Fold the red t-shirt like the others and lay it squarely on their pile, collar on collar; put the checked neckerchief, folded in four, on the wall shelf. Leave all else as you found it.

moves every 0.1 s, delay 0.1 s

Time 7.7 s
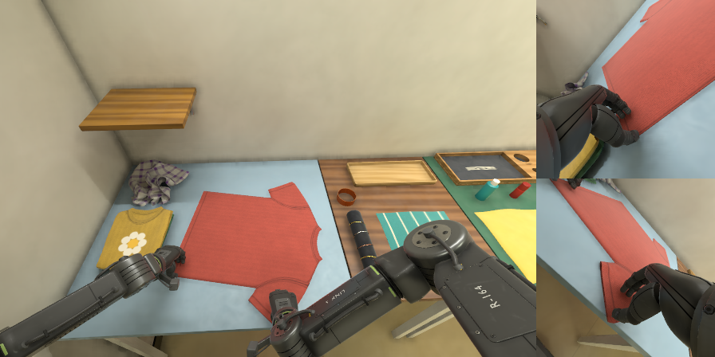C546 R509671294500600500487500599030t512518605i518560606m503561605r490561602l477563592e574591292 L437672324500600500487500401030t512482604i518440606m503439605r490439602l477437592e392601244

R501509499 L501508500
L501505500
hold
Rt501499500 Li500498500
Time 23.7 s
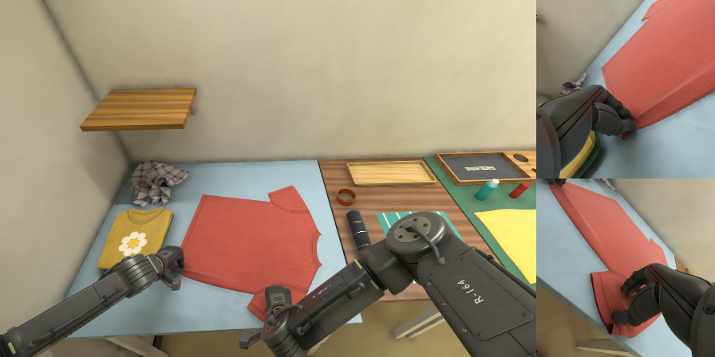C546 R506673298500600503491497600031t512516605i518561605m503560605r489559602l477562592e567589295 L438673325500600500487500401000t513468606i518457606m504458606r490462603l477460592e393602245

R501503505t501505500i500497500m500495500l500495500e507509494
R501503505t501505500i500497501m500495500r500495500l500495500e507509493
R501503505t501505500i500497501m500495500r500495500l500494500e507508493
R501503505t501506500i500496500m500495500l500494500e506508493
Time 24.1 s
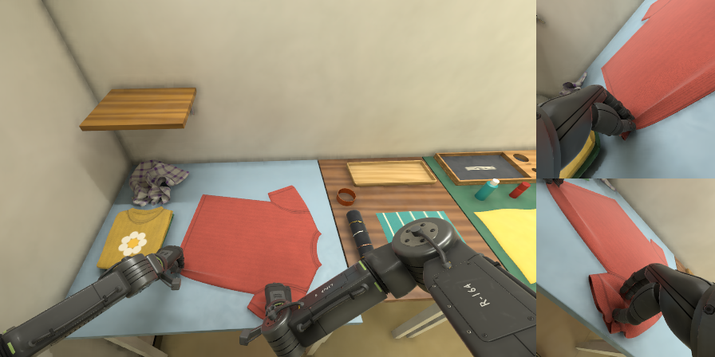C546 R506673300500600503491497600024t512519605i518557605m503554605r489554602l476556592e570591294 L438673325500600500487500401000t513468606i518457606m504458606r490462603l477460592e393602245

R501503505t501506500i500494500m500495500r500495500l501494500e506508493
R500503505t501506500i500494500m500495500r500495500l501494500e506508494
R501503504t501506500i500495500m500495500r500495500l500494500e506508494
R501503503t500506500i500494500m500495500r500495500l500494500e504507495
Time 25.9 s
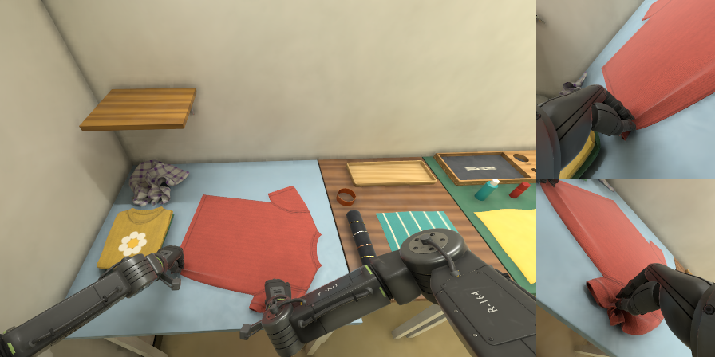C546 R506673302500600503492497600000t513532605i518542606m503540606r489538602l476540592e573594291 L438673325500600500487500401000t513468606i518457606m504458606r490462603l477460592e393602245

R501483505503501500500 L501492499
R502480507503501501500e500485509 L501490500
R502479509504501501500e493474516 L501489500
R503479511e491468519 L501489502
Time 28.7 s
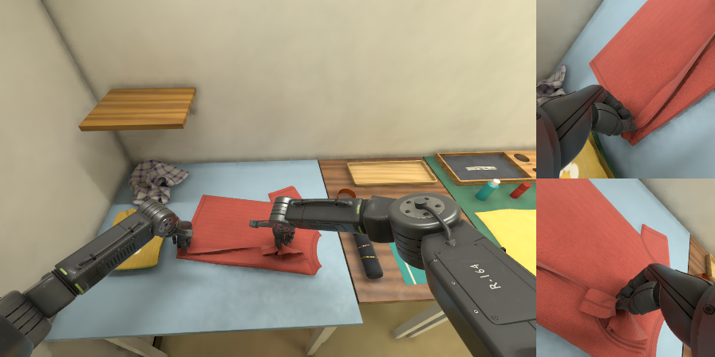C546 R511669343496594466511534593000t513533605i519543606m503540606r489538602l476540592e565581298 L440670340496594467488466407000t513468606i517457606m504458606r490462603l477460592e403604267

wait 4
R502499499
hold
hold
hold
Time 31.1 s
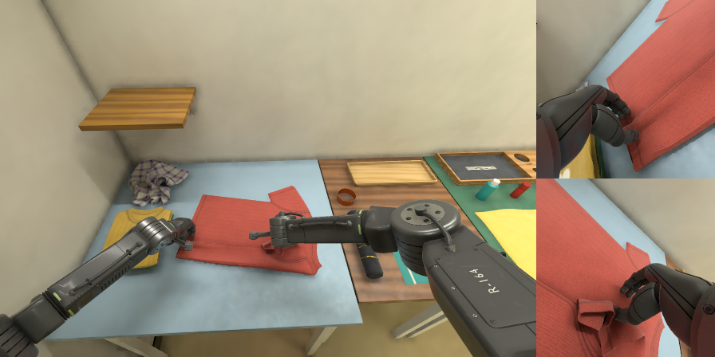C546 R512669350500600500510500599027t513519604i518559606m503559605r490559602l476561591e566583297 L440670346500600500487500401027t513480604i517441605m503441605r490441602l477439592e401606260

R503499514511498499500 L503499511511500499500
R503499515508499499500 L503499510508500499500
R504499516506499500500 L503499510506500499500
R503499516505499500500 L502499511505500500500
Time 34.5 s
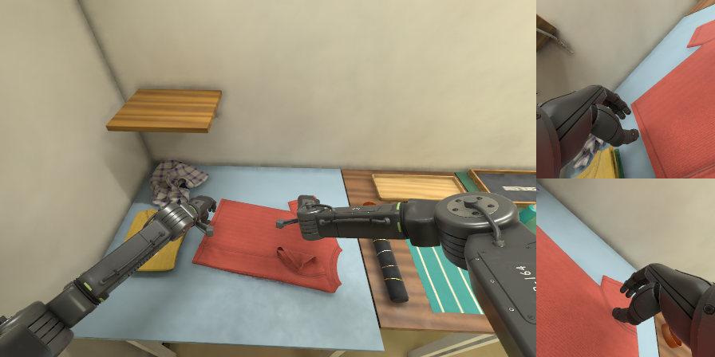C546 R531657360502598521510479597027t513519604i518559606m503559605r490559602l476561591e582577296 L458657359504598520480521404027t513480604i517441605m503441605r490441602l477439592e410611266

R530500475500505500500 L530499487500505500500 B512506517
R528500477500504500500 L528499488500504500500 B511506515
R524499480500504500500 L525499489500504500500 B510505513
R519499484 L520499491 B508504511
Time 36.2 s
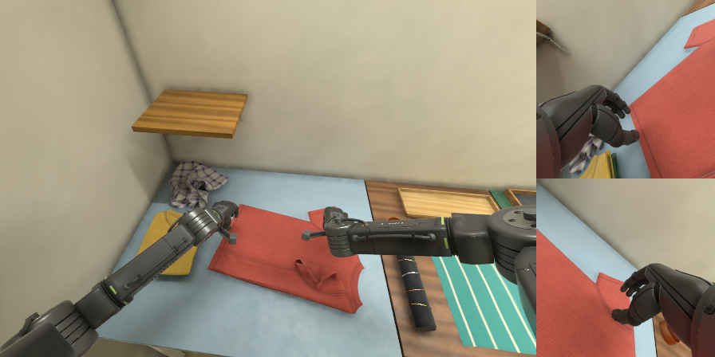C546 R548657351504598518520481596032t512517604i518562606m503562605r490561602l476564591e596576289 L475658356505598518471518406030t512482604i517439605m503439605r490439602l477438592e417614268

R518505528494505501500e489496508 L508509525495500501500
R516506530494506502500e483498511 L508510526495500502500
R514507531494506502500 L509510527495500502500
R511509532495507502500 L508510527495500502500
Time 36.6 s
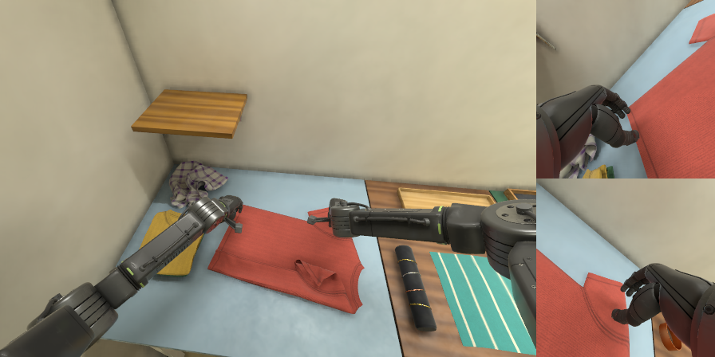C546 R554659360503599512525488596032t512517604i518562606m503562605r490562602l476564591e593575291 L477661363504599512471513405030t512482604i517439605m503439605r490439602l477438592e424613275

R510511531495507501500 L508510527495500502500
R508513528496507501500 L508509525495500502500
R507514526496506501500 L508508523495500501500
R505514522497506501500 L507507520496499501500
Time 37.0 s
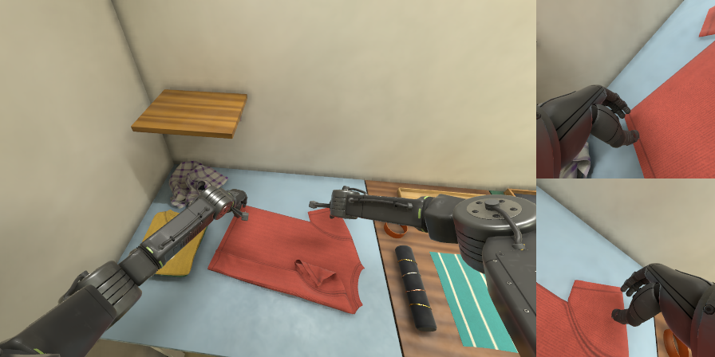C546 R557663370502600505533495594032t512517604i518562606m503562605r490562602l476564591e585577294 L480665372502600506471506405030t512482604i517439605m503439605r490439602l477438592e432610284

R505513517498505501500 L506506517497499501500
R503508511
L502501505499500501500
hold
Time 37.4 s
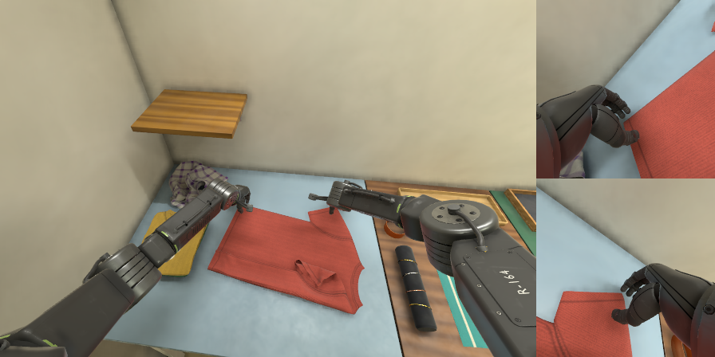C546 R559667376501600501538499592032t512517604i518562606m503562605r490562602l476564591e576582295 L482668378501600502472502404030t512482604i517439605m503439605r490439602l477438592e440607290

hold
hold
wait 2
L499499499
R499499498
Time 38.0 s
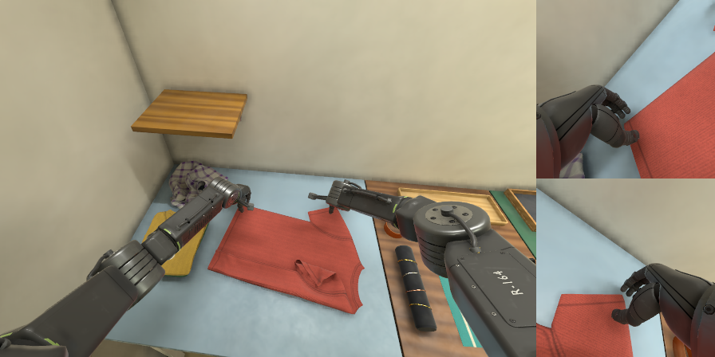C546 R559668377501600502538498592032t512517604i518562606m503562605r490562602l476564591e574583295 L482668378500600501471502404030t512482604i517439605m503439605r490439602l477438592e441606291

hold
L499499498
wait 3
R500503498 L500502499
R500506498 L500506499
R500510498 L500510499
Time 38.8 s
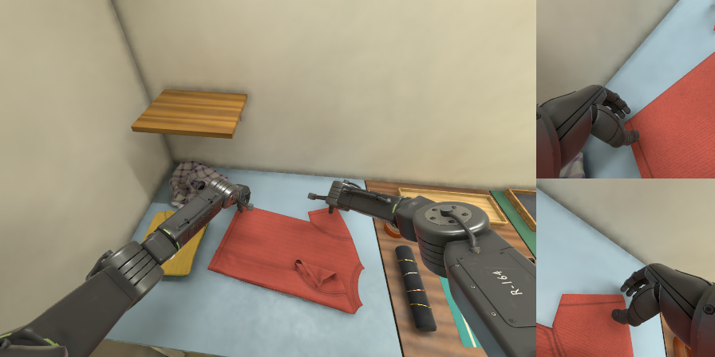C546 R559668377501600502538498592032t512517604i518562606m503562605r490562602l476564591e574583295 L481668378500600501471502404030t512482604i517439605m503439605r490439602l477438592e440606291

R500511499 L500512498
R500512499 L500512498
R500511499 L500510498
L500507499
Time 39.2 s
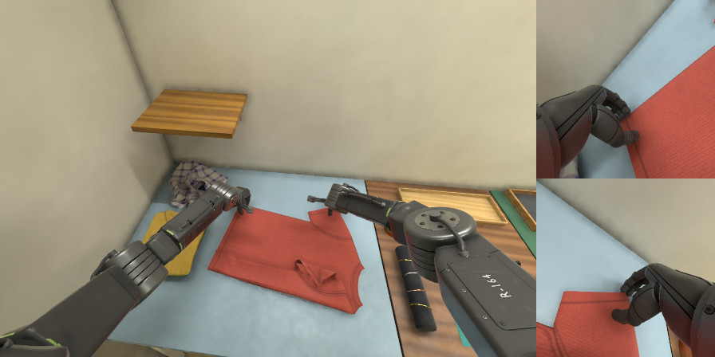C546 R559672377501600502538498592032t512517604i518562606m503562605r490562602l476564591e571586295 L481672378501600501471502404030t512482604i517439605m503439605r490439602l477438592e442606291

hold
hold
hold
hold
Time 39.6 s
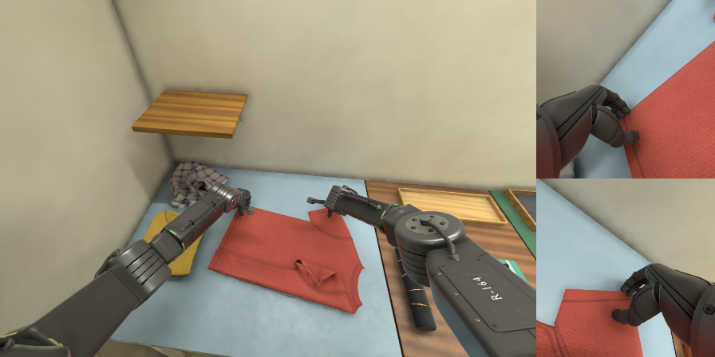C546 R559673378501600502538498592032t512517604i518562606m503562605r490562602l476564591e568588295 L482673379501600502471502404030t513482604i517439605m503439605r490439602l477438592e444606292

R499501497t500505500i500494500m500495500r500495500l501494500 L499501497t500495500i500504500m500504500r500505500l500506500
R499502496 L499501496
R499502495i500494500m500495500r500495500l500494500 L499501495m500504500r500505500
R499502495t501504500i500494500m500495500r500495500l500495500 L499502495t500496500i500504500m500505500r500505500l500505500
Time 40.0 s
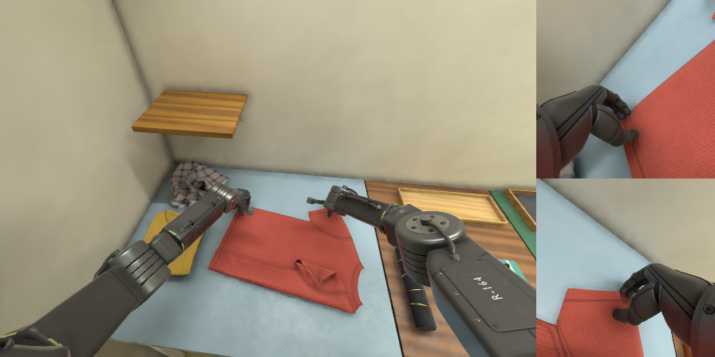C546 R559673377501600502538498592025t512520604i518557606m503558605r490558602l477559591e569588295 L481673378500600501471501404024t512479604i517442605m503442605r490443602l477443592e443606292

R499502495t501504500i500494500m500495500r500495500l500495500 L499502495t500497500r500505500l500505500
R499502494i500494499m500495500r500495500l500495500 L499501495t500497500i500504500m500505500r500505500l500505500
R499501494t501504500i500493499m500495500r500495500l500496500 L498501495t500497500i500504500m500505500r500506500l500505500
R498501494i500494500m500495500r500495500l500496500 L498501495t500497500i500504500m500505500r500506500l500505500
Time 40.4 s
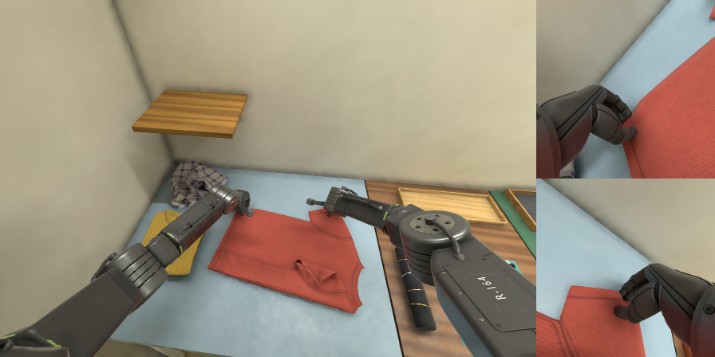C546 R558673376501600502538498592014t512524604i518550605m504552605r490552602l477553591e570587295 L481673377500600502471502404016t512475604i517446605m503447605r490449602l476448592e442607291

R498501494t500503500m500495500r500495500l500495500 L498501495i500504500m500505500r500506500l500505500
R498501494t500503500i500495500m500496500r500494500l500495500 L498501494t500497500i500504500m500505500r500506500l501505500
R498501494t500503500i500494499m500496500r500494500l500495500 L498501494t500498501i500504500m500505500r500506500l501505500
R498501494t500502501i500494499m500496501r500494500l500495500 L498501494t500498501i500504500m500505500r500506500l500505500
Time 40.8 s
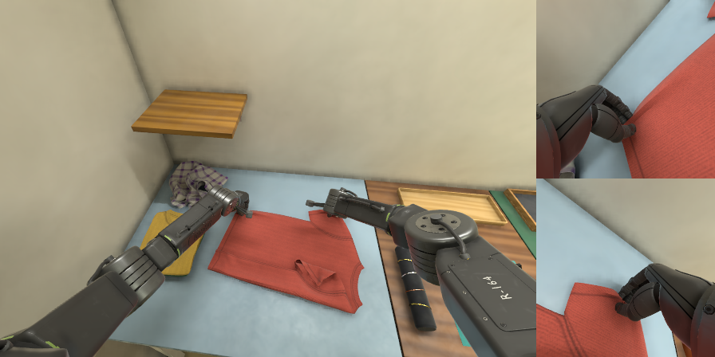C546 R558673375501600502538498592004t512529604i518544606m504546605r489546603l477547592e572587295 L481673376501600502471502404006t512471604i517451605m503453605r490456603l477454592e441608289

Rt500502501i500495499m500496501r500494500l500495500 Lt500498501i500504500m500505500r500505499l500505500
Rt500503501i500496499m500496501l500495500 Lt500496500i500505500m500505500
Rt501505500m500495500 Lt500495500i500505500m500506500
Rt501506500 Lt500494500i500506499
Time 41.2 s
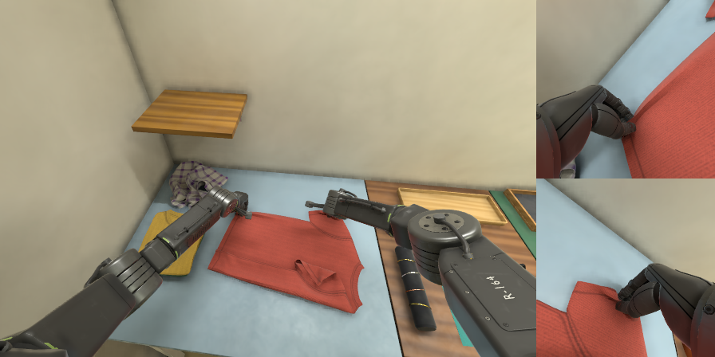C546 R557673374501600502538498592000t512531605i518542605m504541606r489539603l476542592e573586295 L480673375501600502471502404001t513469605i517454606m503457606r490461602l477459592e440609288

Rt501505499m500499499l501499500 Lt500495500i500507498m500502499
Rt502519493i498488495m500494497 Lt501488496i500507497m501505497
Rt505533482i496480490m501490494 Lt503472487i499516493m501510495
Rt507542472i495475485m502486492 Lt506460475i497523488m502514492
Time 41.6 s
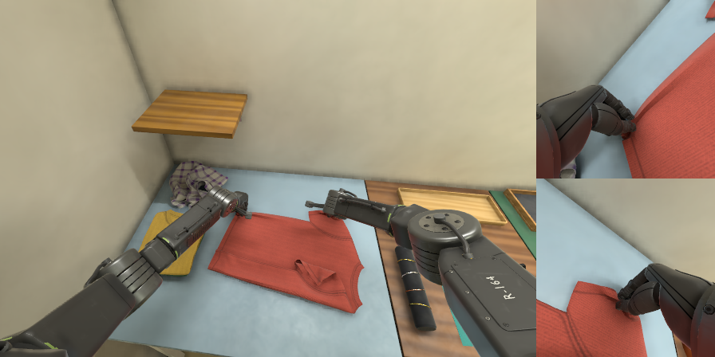C546 R557673374501600502538498592000t512532605i519541605m503540606r489539603l477540592e573586295 L480673375501600502471502404000t513469606i518456606m503458606r490462602l477460592e440609289

R501502498t507541473i495476486 Lt507457472i497525487m502515492
Lt507458472i498525486
hold
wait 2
R500496496e503493502 L500500498
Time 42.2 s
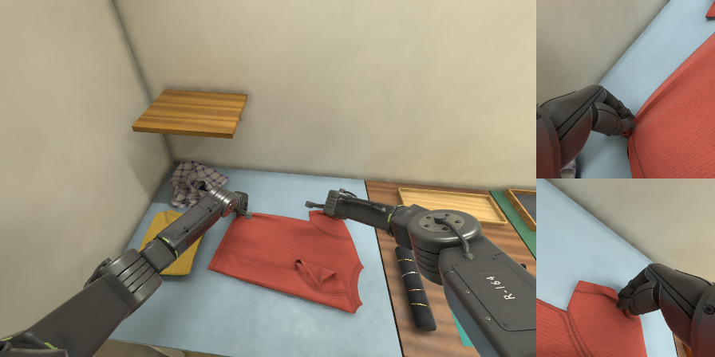C546 R557673374501600502538498592000t512534605i518541605m503540605r489539603l477540592e573586295 L480673375501600502471502404000t514466605i519457606m503460606r490462602l477460592e440609288

R499490494501499500500 L500498498501500500500
R498483491502499499500 L500495497
R498478488502498499500 L500493497
R497475485502498499500 L499490496501500499500
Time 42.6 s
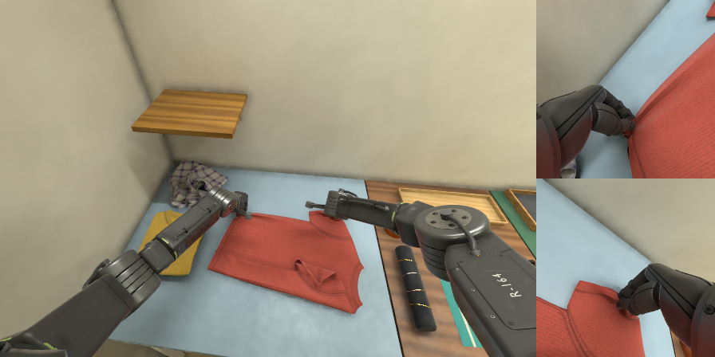C546 R557671372501600503538497593000t512534605i518541605m503540605r489539603l477540592e576583295 L480673374500600502471502404000t514466605i519456606m503460606r490462602l477460592e439609287

R496474483502498499500 L499490495502500499500
R494474481503498499500 L498490494
R494473479503498499500 L499490494502500499500
R493473476504497499500e522481496 L498490493503500499500
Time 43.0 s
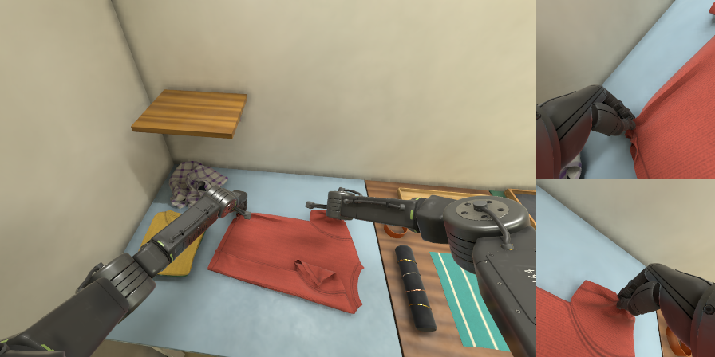C546 R556663368502600506536494593000t512534605i518541605m503540606r489539603l477540592e585577294 L480670374501600504471504404000t514466605i519456606m503460606r490462602l477460592e436610286

R492472473504496499500 L497490491504500499500
R491471468505496499500 L496491488506500498500
R489471464505496498500 L496491486507500498500
R488472460506495498500 L495492484508500498500
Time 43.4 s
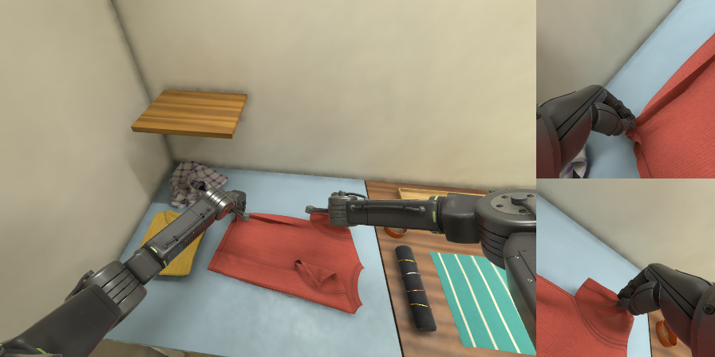C546 R553655360503599511532489594000t512534605i518541605m503540606r489539603l477540592e592571292 L479667371502600508471508405000t514466605i519456606m503460606r490462602l477460592e432611283

R487475457506495498500e519490490 L495492483509500497500e482507480
R487483457507494498500e515495491 L495495483509500497500
R487491457507494498500e510500493 L495497483510500497500
R487502457506494498500 L495501484510500497500
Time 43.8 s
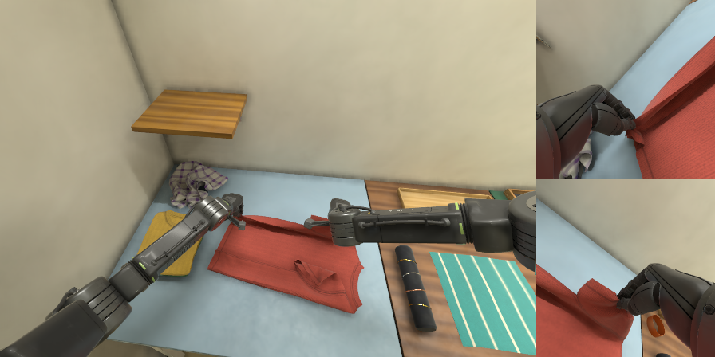C546 R550647350505598517527482595000t512534605i518541605m503540606r489539603l477540592e599568289 L478665368505599516472516405000t514466605i519456606m503460606r490462602l477460592e427614276

R488511458506494499500 L496503485510500497500
R488518459505494499500 L496504486510500497500
R489521462506494499500 L497505487510500497500
R490522466505494499500 L497506488509500497500
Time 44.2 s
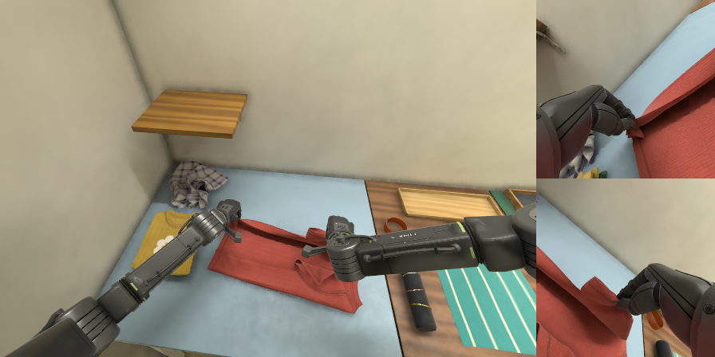C546 R546649335505597525520474595000t511534605i518541605m503540606r489539603l477540592e601572287 L477665363508596527473529408000t514465605i519456606m503461606r490462602l477460592e424617269

R491521470505495499500e499529488 L497506489509500497500
R492520474505496500500e501530485 L497505491508500497500
R494520477504496500500e503531481 L498505492507500498500
R495519481504496500500e502529481 L499505493507500498500
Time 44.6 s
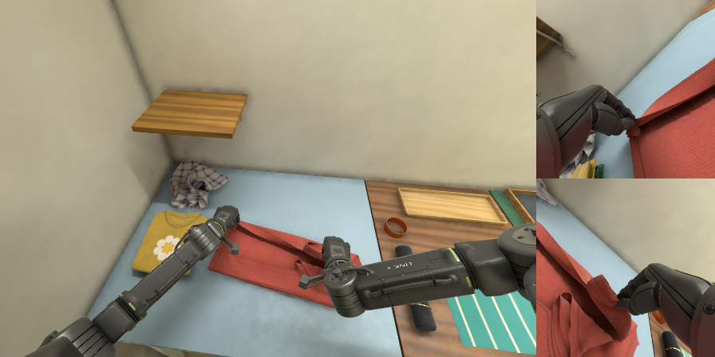C546 R543656326505595531514469594000t511534605i518541605m503540606r489539603l477540592e601580283 L476667360511592537474538411000t514465605i519456606m503461606r490462602l477460592e424620262

R496519483e502527480 L499505494507500498500t505461473
R496517486503497500500e501524482 L499505495506500498500
R497516487503497500500e500521484 L499505496505500498500
R498515490503497499500e499517487 L498505496505500499500
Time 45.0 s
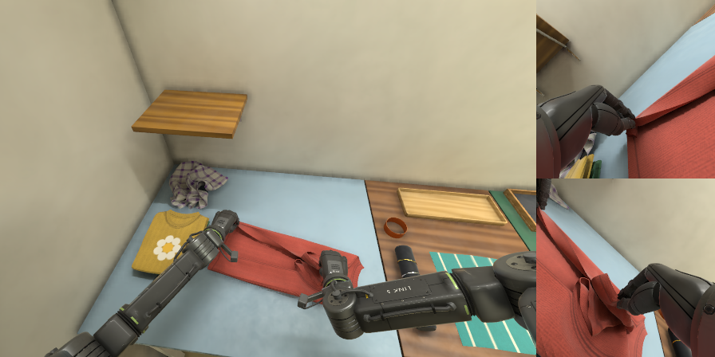C546 R541662320504594534511466593000t511534605i518541605m503540606r489539603l477540592e601589278 L475668359513589543474545415000t514465604i519455606m503461606r490462602l477460592e427623257

R498513492503498499500e499514489 L498504497504500499500
R499509495
R499505497501499500500 L500501498
L500500499501500500500
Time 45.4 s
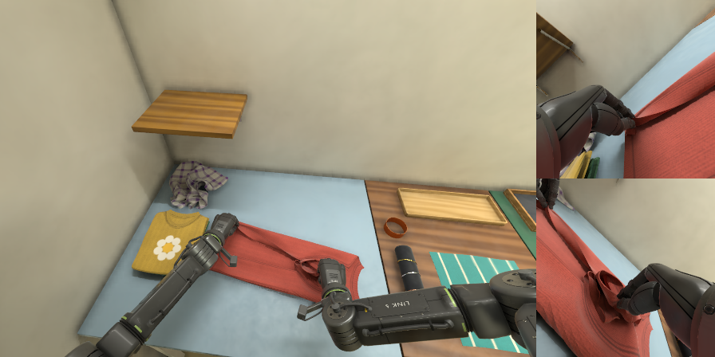C546 R540666318504593537508463593000t511534605i518541605m503540606r489539603l477540592e601594274 L475670358514587547475549417000t514465604i519455606m503461606r490462602l477460592e429624254

L500500499
hold
hold
hold
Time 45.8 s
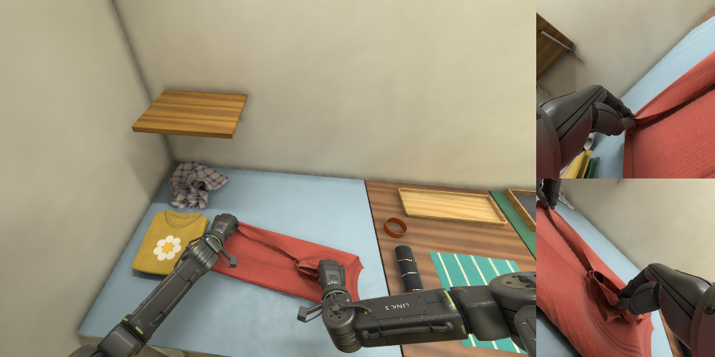C546 R540667318503593537507463592000t511534605i518541605m503540606r489539603l477540592e601595274 L475670358514587548475550417000t514464604i519455606m503461606r490462602l477460592e429624254

hold
hold
hold
hold
hold
hold
Lt505462474
hold
hold
hold
hold
hold
hold
hold
hold
hold
Lm502513492
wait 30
R500500499498500500500 L500499499498500501500
R500499499496499500500t506533480i497481490m502492495r500502500l499502501e504500496 L500499499495500501500t503469481i496522489m501507494r500497501l499498501
R500499498495499501500t503513493i499497497m501504498r499509500l497509501e506500494 L500498499493500502500t500490494i498507496m500494498r500492501l498491501
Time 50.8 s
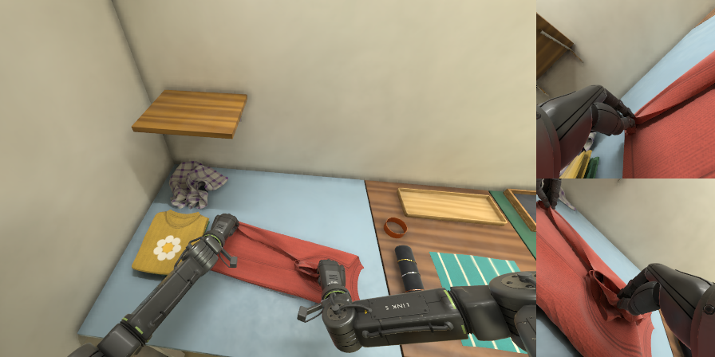C546 R540667318503593536507464593000t511534604i518541605m503540606r489539603l477540592e601595274 L475670358514587547475549417000t515463604i519454607m503462606r490462602l477460592e429624254

R500499498494499501500t502492500i500513501m500515500r499517500l498518501 L499498499492500503500t498512500i499490500m500484500r500485501l499483500
R499499497494499501500t501485500i499517500m501515500r499517500l500515500 L499499497491500503500t497518501i499488499m499482500r500485500l501483499
R499499497494499500500t502482501i499517499m502516500r501511500l501510499 L499499497491500503500t497521501i498488498m500482500
R498499496493498500500t500489501i499510500m501508500r501506500l501505499 L499500496491500502500t499512501i499493499m500491500r500492499l501494500
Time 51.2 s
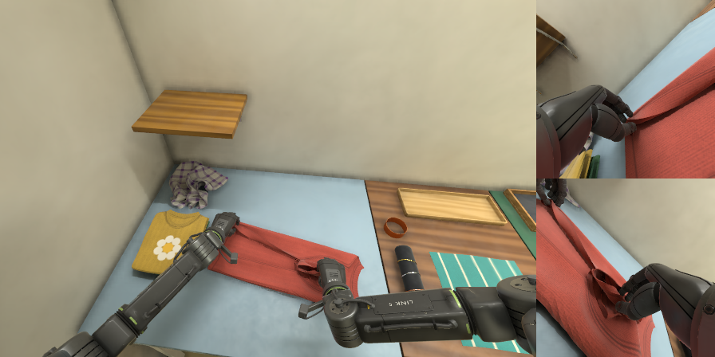C546 R540667317502595530506470595015t513526604i518554606m502553605r488555602l475556593e603594272 L475670357511591539474541413016t513474604i518445606m503446605r489447603l476443592e426622257

R498499495493498500500t500496500i500503500l501504499 L499499495491500502500t500504500i499498500m500497500
R498499494493498501500t500501500 L499499494490500503500t500499500m500501500r500497500
R498499494493499501500t500501500i500498500m500499500 L498499494490500503500i500501500
R498499493492498501500i500499500 L498499493488500504500
